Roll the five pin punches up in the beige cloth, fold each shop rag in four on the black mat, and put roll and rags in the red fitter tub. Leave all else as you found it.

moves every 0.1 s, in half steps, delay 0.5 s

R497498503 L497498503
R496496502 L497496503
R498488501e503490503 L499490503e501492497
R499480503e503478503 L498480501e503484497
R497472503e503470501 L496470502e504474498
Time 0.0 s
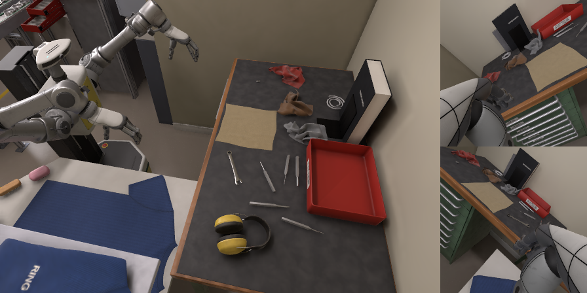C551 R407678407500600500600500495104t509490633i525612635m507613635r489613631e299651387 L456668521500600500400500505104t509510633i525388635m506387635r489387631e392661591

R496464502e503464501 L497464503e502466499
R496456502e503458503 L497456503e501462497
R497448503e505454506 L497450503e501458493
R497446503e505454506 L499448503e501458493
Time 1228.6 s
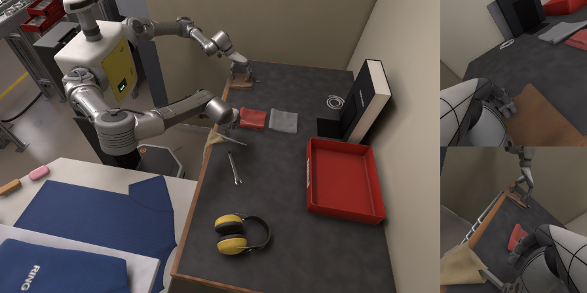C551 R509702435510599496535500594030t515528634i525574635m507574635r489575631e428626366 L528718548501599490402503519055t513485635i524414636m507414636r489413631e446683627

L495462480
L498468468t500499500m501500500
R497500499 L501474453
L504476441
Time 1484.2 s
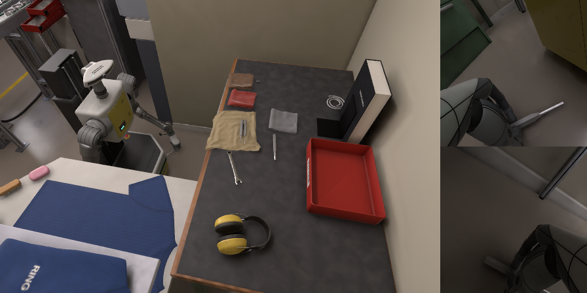C551 R333949374502600498440500420000t518539622i519562623m507548570r489546561e301847450 L398949602497600498438500578000t518460622i519438624m507452569r489455562e320842629

R499488498t500505498i501495498 L500490500
R500492500 L500494500
hold
hold
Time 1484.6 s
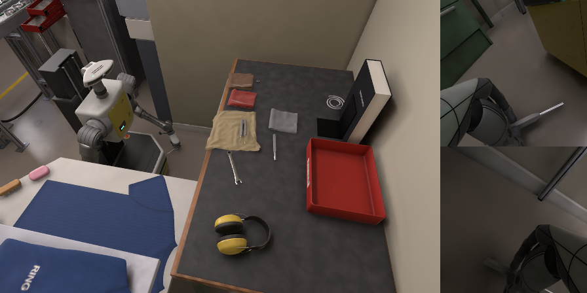C551 R333946375502600498440500420000t518539622i519561624m507548570r489546561e299846450 L398946602497600498438500578000t518460622i519438624m507452569r489455562e318841630

L500498500
hold
hold
hold
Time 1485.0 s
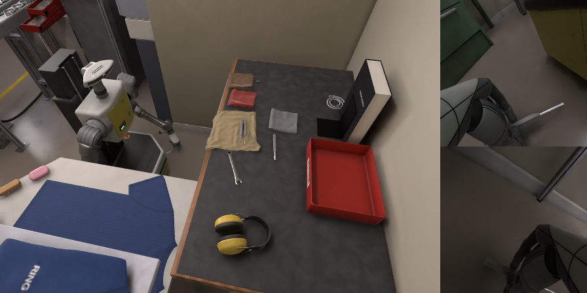C551 R333944374502600498440500420000t518539622i520561624m507548570r489546561e298846451 L398944602497600498438500578000t518460622i519438624m507452569r489455562e318841630

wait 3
Re489494485
R502498499e477482464
Re475474450
Re477470445
Re480468441
Re484466441 Lt500495498
R498498501502500499500e489468443 Lt500495498
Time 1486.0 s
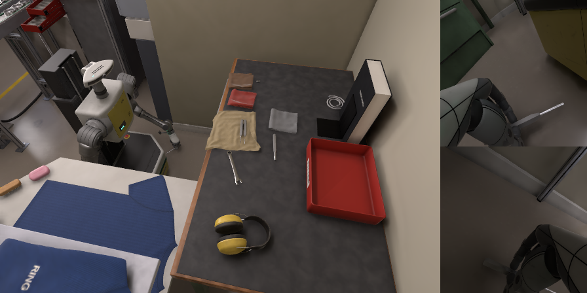C551 R333944374502600498440500420000t518539622i520561624m507548570r489546561e296845447 L398944601497600498438500578000t518460622i519438624m507452569r489455562e318841630

R501496502502498499500e495478465 L503498501t500495498
R507496506502496499500e496490486 Lt500495498
R512494508502494499500 L504496500t500495498
R517494512500494500500 L506494499500498500500t500495498
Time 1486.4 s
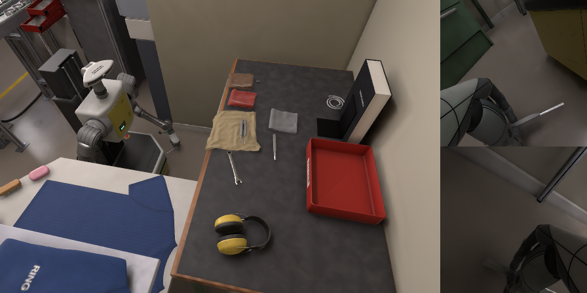C551 R333944374502600497440499420000t518539622i520561624m507548570r489546561e292838435 L398944601497600498438500578000t518460622i519438624m507452569r489455562e318841630

R521492517500492500500 L510492498t500495498
R524492520502490499500 L510492498500498500500t500495498
R527492521500488500500 L512490497500498500500t500495498
R531490525499486498500 L514490498500498500500t500495498
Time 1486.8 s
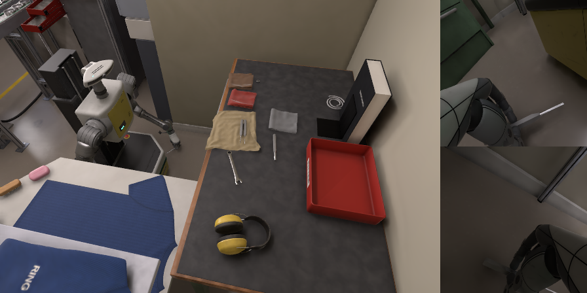C551 R334944375503600498441500419000t518539622i520561624m507548570r489546561e291835430 L398944602497600498438500578000t518460622i519438624m507452569r489455562e318841630

R537488529499484498500 L516488497500498500500t500495498
R539488533500484500500 L516486497500496500500t500495498
R542488534500482500500 L516486497t500495498
R541488532499482498500e503498497 L518488496500498500500t500495498
